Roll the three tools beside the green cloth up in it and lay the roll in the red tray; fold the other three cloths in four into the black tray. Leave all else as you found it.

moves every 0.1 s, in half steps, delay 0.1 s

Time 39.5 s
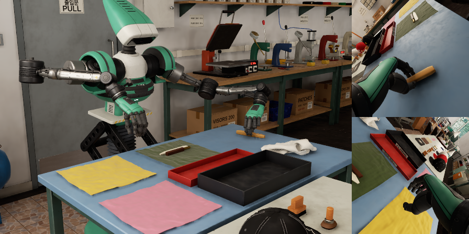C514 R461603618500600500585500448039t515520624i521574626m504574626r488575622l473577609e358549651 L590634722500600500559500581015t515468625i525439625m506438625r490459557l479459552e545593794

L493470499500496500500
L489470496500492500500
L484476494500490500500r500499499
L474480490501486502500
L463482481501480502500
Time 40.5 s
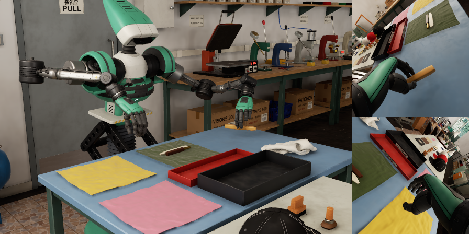C514 R461603618500600500585500448039t515520624i521574626m504574626r488575622l473577609e358549651 L572623713501600500531499595015t515468625i524439625m506438625r490457556l478459551e541596805

L414492448501462502500
L415492450498462501500
L415496452498464501500
L421496454499466503500
L426498456499470503500
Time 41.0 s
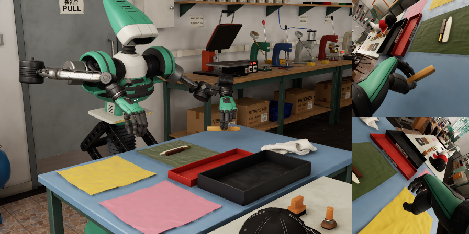C514 R461603618500600500585500448039t515520624i521574626m504574626r488575622l473577609e358549651 L551622700500600500498500600015t515468625i524439625m506438625r490457556l478459551e539601801

L429498457500470500500
L427500458500470500500
L424500457500472500500
L424502457501472502500
L426502456501472502500
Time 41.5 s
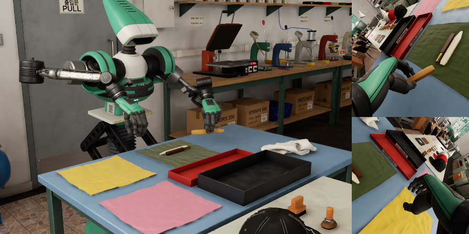C514 R461603618500600499585500448039t515520624i521574626m504574626r488575622l473577609e358549651 L532622688500600500472500596015t515468625i524439625m506438625r490457556l478459551e535608788

L426504456500474500500
L426504456500474500500
L429504457500474500500
L434504459500474500500
L439506461500476500500
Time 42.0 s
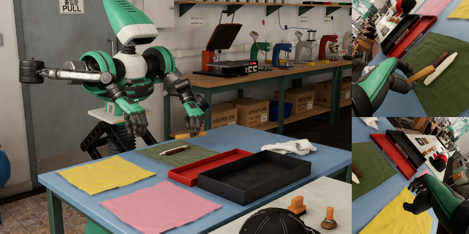C514 R461603618500600499585500448039t515520624i521574626m504574626r488575622l473577609e358549651 L513623677500600500450500586015t515468625i524439625m506438625r490457556l478459551e527612769

L446506467500480500500e471500443
L453504473500482500500e485488452
L464506477500486500500e492486462
L471512480501488502500e487494471
L478518486501490502500
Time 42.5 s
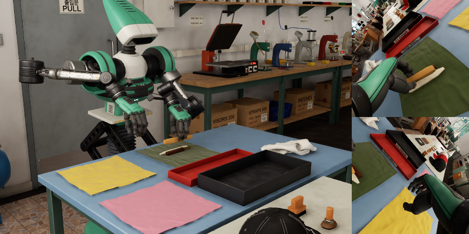C514 R461603618500600499585500448039t515520624i521574626m504574626r488575622l473577609e358549651 L501625669500600500436500577015t515468625i524439625m506438625r490457556l478459551e522611757

L482516488500492500500
L488512492
L495506498
hold
hold
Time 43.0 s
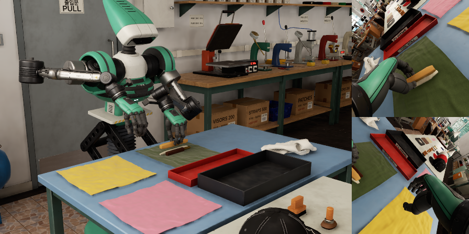C514 R461603618500600500585500448039t515520624i521574626m504574626r488575622l473577609e358549651 L498628667500600500433500574015t515468625i524439625m506438625r490457556l478459551e519612755

hold
L500500500
L500502500500498500500
L500506500
L498510501
L498512501498498501500
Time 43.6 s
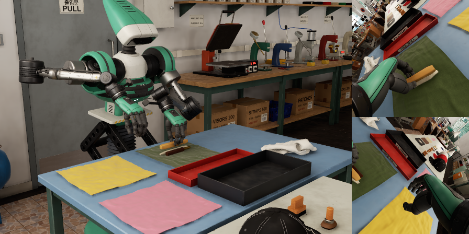C514 R461603618500600500585500448039t515520624i521574626m504574626r488575622l473577609e358549651 L498629667500600500432500573015t515468625i524439625m506438625r490457556l478459551e519612756

L500510500
L500510500500498500500
L500512500
L498512501500498500500
L501508502
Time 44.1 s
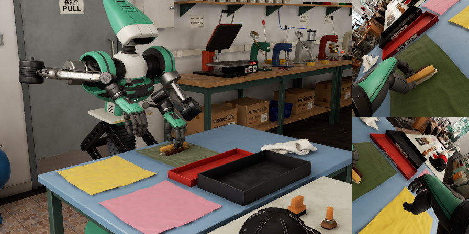C514 R461603618500600500585500448039t515520624i521574626m504574626r488575622l473577609e358549651 L497632667500600500431500572015t515468625i524439625m506438625r490457556l478459551e518613757

L501504502
L500500500
hold
hold
hold
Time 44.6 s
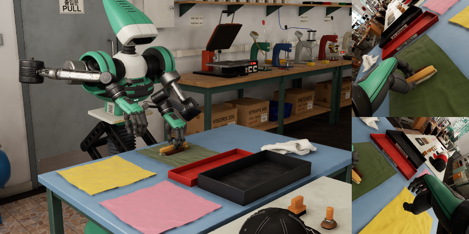C514 R461603618500600500585500448039t515520624i521574626m504574626r488575622l473577609e358549651 L497632667500600500431500572015t515468625i524439625m506438625r490457556l478459551e518613757

hold
hold
L501500502t501490497i499506498m500504498
Lt500498500i500501500m500501500
Lt500501500i500499500m500499500
Lt500501500i500498500m500498500
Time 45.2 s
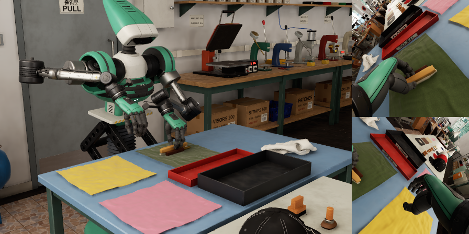C514 R461603618500600500585500448039t515520624i521574626m504574626r488575622l473577609e358549651 L497632667500600500431500572017t515470625i524438626m506437625r490457556l478459551e518613757

Lt500501500i500498500m500498500
L500498500
Lt500501500i500499500m500499500
Li500498500r500500501
Lt500503500i500496500m500497500r500503503l501502503
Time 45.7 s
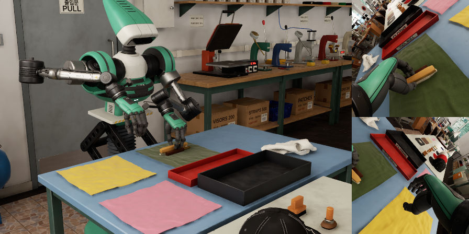C514 R461603618500600500585500448039t515520624i521574626m504574626r488575622l473577609e358549651 L497632667500600500431500572021t515471625i524436626m506435625r490457556l478459551e518613757

Lr500502506l501502505
Lr500501504l500501504
Li499500500r500500503l500500502
Lr500500502l500500502
Lr500500502
Lt500502500i500498500m500498500r500500502
L500498500r500500502l500500502
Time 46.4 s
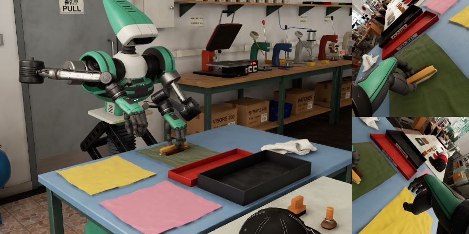C514 R461603618500600500585500448039t515520624i521574626m504574626r488575622l473577609e358549651 L497632667500600500431500572027t515474625i523433626m506432625r490460563l478461557e518613757

L500496500t500503500i500497500m500497500r500500502
L500494500t500503500i500497500r500500502
L500490500m500498500l501500501
L500484500
L501476502
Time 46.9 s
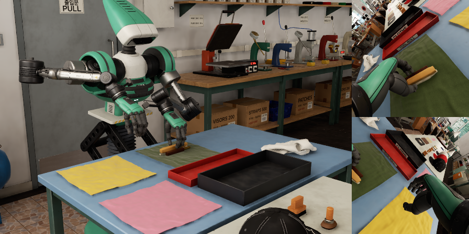C514 R461603618500600500585500448039t515520624i521574626m504574626r488575622l473577609e358549651 L498630667500600500430500572034t515478625i524429626m506429625r490460566l479461559e518613756

L502468505
L509464509
L517462519e519488503
L519468522e527484508
L513482514
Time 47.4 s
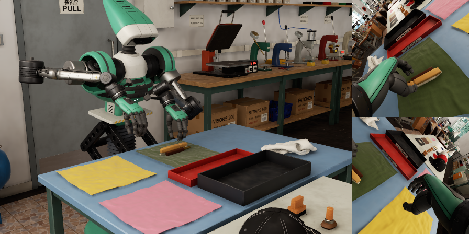C514 R461603618500600500585500448039t515520624i521574626m504574626r488575622l473577609e358549651 L500622670500600500431500572034t515478625i524429626m506428625r490460566l479461559e522610756

hold
hold
hold
R500500500
hold
Re500494500 Le499492507
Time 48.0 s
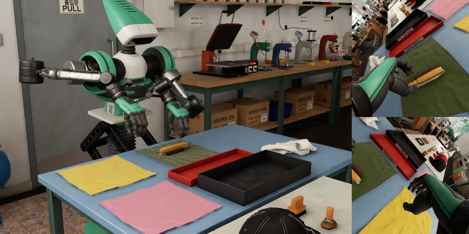C514 R461603618500600500585500448039t515520624i521574626m504574626r488575622l473577609e358549651 L501621671500600500430500572034t515478625i524429626m506428625r490460566l479461559e523610756

Re501490497 L500502500e498486510
R500500500e501486497 Le498480514
Re501486497 Le496480515
Re501482497 Le495474518
Re501480497 Le493472518
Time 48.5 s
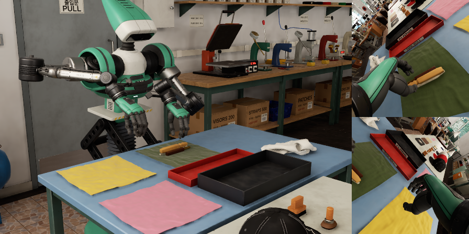C514 R461603618500600500585500448039t515520624i521574626m504574626r488575622l473577609e358546651 L501621671500600500431500572034t515478625i524429626m506428625r490460566l479461559e522605759

Re503478497 Le492468521
Re503476497 Le492464521
Re503474497 Le490462522
Re503474497 Le489462520
Re503476497 Le490462517
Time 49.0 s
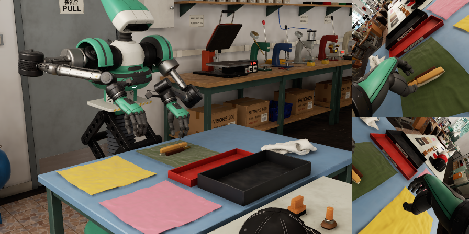C514 R461603618500600500585500448039t515520624i521574626m504574626r488575622l473577609e359540650 L501621671500600500431500572034t515478625i524429626m506428625r490460566l479461559e519596764

Re505476498 Le492462517
Re505476498 Le489462516
Re505476498 Le489460516
Re505474498 Le489460514
R501500502e505474498 Le490460513
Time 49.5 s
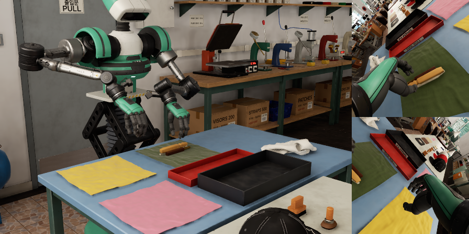C514 R461603618500600500585500448039t515520624i521574626m504574626r488575622l473577609e360533649 L501621671500600500431500572034t515478625i524429626m506428625r490460566l479461559e517585768

Re506476499 Le490460511
Re506476499 Le489460509
Re506476499 Le488462507
Re506478499 L498498501e492468506
R499500503e504484500 Le493474505
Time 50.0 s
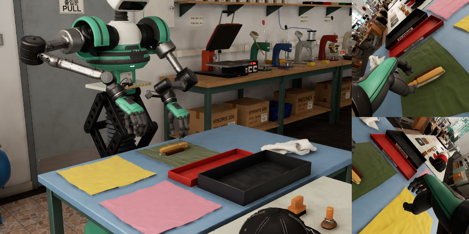C514 R461603618500600500585500448039t515520624i521574626m504574626r488575622l473577609e362527649 L501621671500600500431500572034t515478625i524429626m506428625r490460566l479461559e514575770

R501498502e504488500 Le495480502
Re503488501 Le495482502
hold
R500498500
Re500498500 Le500496500
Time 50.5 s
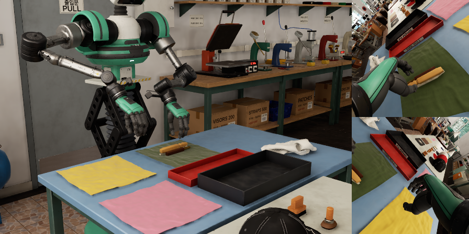C514 R461603618500600500586500448039t515520624i521574626m504574626r488575622l473577609e363525649 L501621671500600500431500572034t515478625i524429626m506428625r490460566l479461559e513572770

hold
hold
hold
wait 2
Rt500496501i500505501m500502500r500499499
Rt500487502i501514502m500510501r500486494l501495499
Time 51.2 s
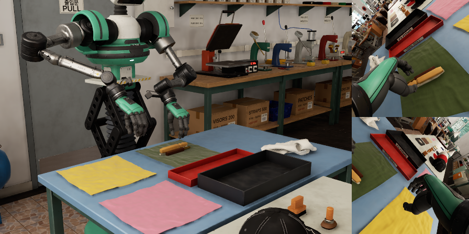C514 R461603618500600499585500448039t515520624i521574626m504574626r488575622l473577609e363525649 L501621671500600500431500572034t515478625i524429626m506428625r490460566l479461559e513571770

Rt500476500i502525500m501521501r501470476l503478491
Rt501474498i502524498m502527500r502468458l506463470
Rt501481497i502516497m502522499r500482455l505470457
Ri501507498r500496472l503486465
Rr500500488l500498483
